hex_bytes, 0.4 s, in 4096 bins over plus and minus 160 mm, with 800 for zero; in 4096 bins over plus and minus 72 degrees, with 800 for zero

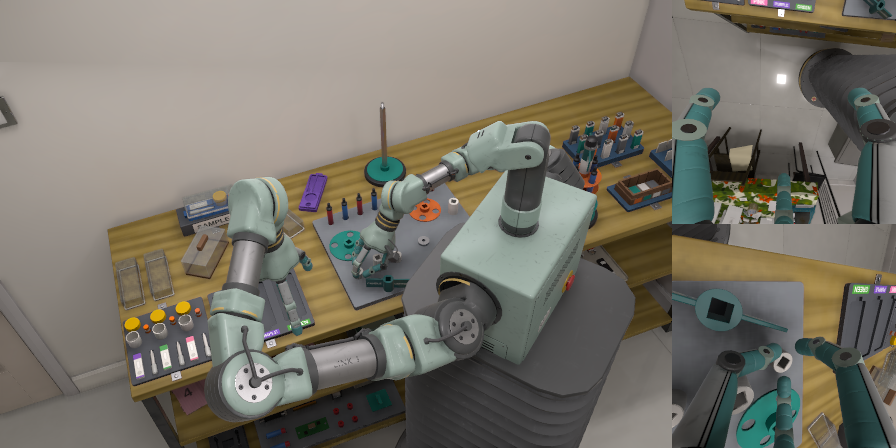R -45 1381 1120, -45 85 -28, -89 -39 24, 34, tips 0 -12 147, 20 11 147, -35 21 147. L -182 966 738, 0 100 0, 58 0 81, 142, tips 0 82 147, 71 -41 147, -71 -41 147. Base. Camera 1429, -6 73 68, 100 8 0

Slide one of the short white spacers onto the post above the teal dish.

7F28078677FD804800C2F800800800800800800800800800800800800800800800000800800800800800800800800800800800800
